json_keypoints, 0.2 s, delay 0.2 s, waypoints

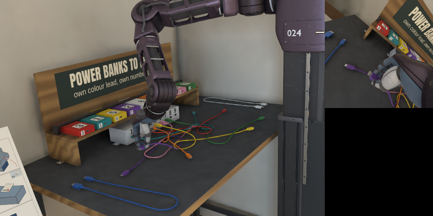R 317 -415 919, 1 0 -100, -22 -98 0, 11, tips 13 27 104, 20 50 105, 6 50 105, -8 36 47, -18 35 43. Base. Camera 1058 238 1322, -76 -58 -29, -59 81 -9
{"arm": {"points": [316.7, -415.7, 1038.5, 320.8, -400.4, 918.6, 314.0, -430.2, 918.4], "thumb": [12.9, 27.1, 104.3], "index": [20.1, 50.4, 105.4], "middle": [6.3, 50.2, 105.2], "ring": [-8.2, 35.7, 47.0], "little": [-18.4, 34.9, 42.7]}, "base": [0.0, 0.0, 0.000]}

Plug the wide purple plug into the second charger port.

{"arm": {"points": [279.0, -430.9, 1038.5, 284.2, -422.1, 918.5, 274.2, -439.5, 918.5], "thumb": [15.9, 48.1, 96.3], "index": [17.5, 38.8, 101.2], "middle": [4.9, 39.1, 100.1], "ring": [-8.3, 35.5, 47.2], "little": [-17.9, 34.0, 43.5]}, "base": [0.1, 0.3, 0.000]}
